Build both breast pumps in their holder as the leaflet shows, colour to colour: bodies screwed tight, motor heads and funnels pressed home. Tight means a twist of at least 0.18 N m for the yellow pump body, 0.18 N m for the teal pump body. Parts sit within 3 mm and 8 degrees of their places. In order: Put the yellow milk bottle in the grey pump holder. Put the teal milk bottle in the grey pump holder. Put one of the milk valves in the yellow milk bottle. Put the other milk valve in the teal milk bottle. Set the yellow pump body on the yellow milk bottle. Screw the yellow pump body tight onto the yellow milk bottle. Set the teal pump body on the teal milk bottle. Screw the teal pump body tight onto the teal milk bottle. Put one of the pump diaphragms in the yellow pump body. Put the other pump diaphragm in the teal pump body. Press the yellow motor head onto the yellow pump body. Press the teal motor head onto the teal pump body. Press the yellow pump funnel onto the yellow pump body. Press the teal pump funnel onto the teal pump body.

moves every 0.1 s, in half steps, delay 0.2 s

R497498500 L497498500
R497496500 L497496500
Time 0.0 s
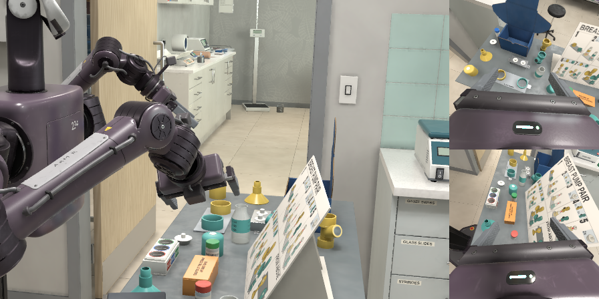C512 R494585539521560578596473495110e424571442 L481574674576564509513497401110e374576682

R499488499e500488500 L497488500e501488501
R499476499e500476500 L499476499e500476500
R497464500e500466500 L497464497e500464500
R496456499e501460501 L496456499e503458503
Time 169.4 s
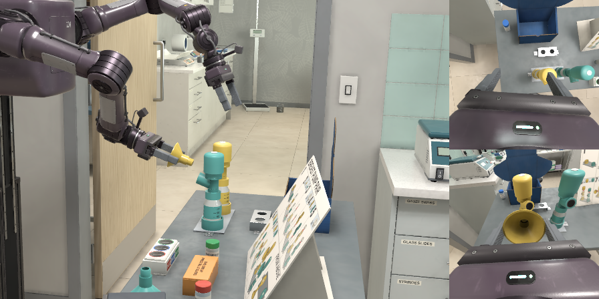C512 R470608713593534486485500401078e427538648 L509571730542590486469499405100e440490800

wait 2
R506498497
R514496494
R520496492501500501500
R523496492
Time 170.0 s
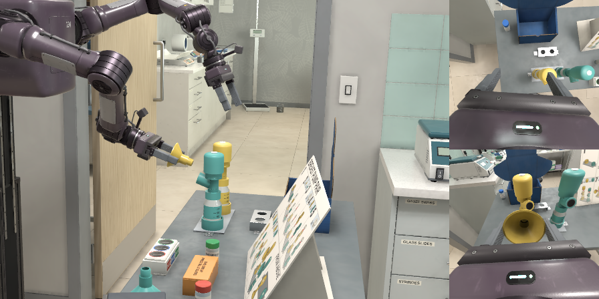C512 R470608713593534486485500401078e427538648 L509571730542590486469499405100e440490800

R520496492500500503500
R514496494
R516500496
R517504495
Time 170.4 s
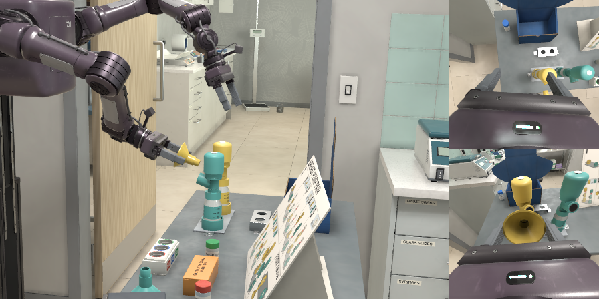C512 R475608711592536486485500401078e427539644 L509571730542590486469499405100e440490800

R516504496
R513504496
R511504497
R510504496
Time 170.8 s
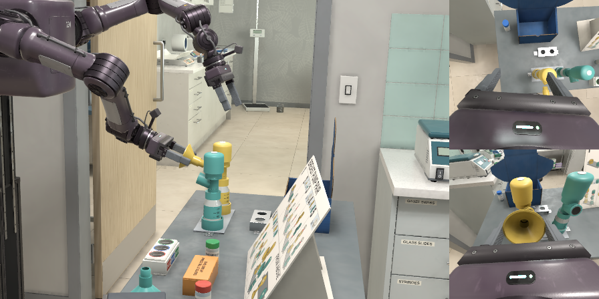C512 R479609711592536485485500401078e426540643 L509571730542590486469499405100e440490800

R506502497
R503500497
hold
hold
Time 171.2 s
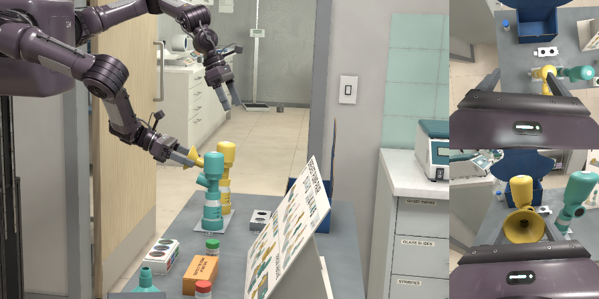C512 R482610710592536485485500401078e426541643 L509571730542590486469500405100e440490800

R493498499
R484494501
R475490503
R467488504
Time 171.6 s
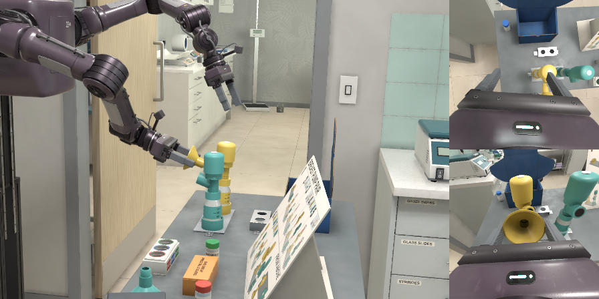C512 R482610710592536486485500401078e426540643 L509571730542590486469499405100e440490800

R465492507
R465498507500502497500
R467500504
R473500504500500497500
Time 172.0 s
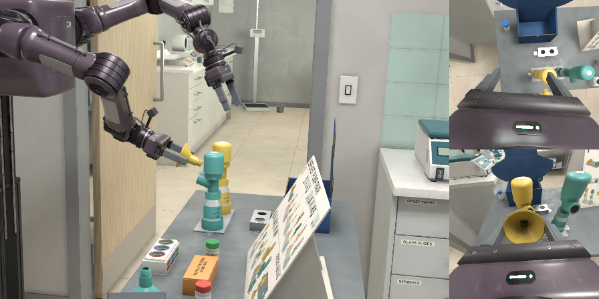C512 R476608712592536486485500401078e426539644 L509571730542590486469500405100e440490800

R480500503
R486500500
hold
hold
